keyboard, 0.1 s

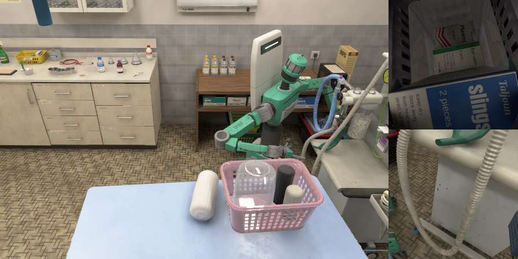R 682 1183 1550, 86 34 38, 40 0 -92, 116. L 1306 1510 2500, 0 70 71, 100 0 -1, 107. Base. Camera 1908, 0 54 84, 100 0 0

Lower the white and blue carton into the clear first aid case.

L> f12 w1 k1 x5
